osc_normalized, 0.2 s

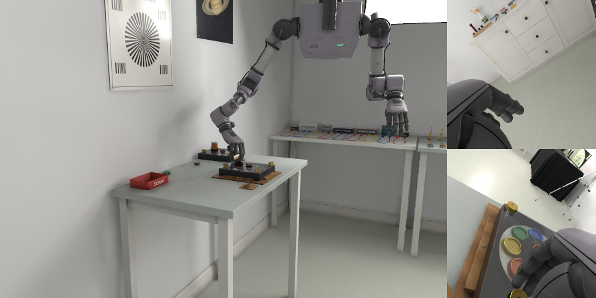R 333 -389 61, 1 -2 -100, 48 88 -2, 25, tips 15 27 124, 22 67 125, 5 67 125, -11 40 66, -27 37 59. L 310 280 215, 0 0 -100, -100 0 0, 96, tips 15 12 123, 26 -105 124, 5 -107 125, -16 -106 122, -40 -102 103. Base. Camera 1988 87 434, -93 -30 -19, -31 95 0

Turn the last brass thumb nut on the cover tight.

[-0.002, -0.003, 0.003, -0.004, 0.007, 0.670, 0.49, 0.000, 0.000, 0.000, 0.000, 0.000, 0.000, 0.000, 0.000, 0.000, 0.000, 0.000, 0.000, 0.000, 0.000, 0.000, 0.000, 0.000, 0.000, 0.000, 0.000, 0.000, -1.00, 0.000, 0.000, 0.000, 0.000, 0.000, 0.000, 0.000, 0.000, 0.000, 0.000, 0.000, 0.000, 0.000, 0.000, 0.000, 0.000, 0.000, 0.000]
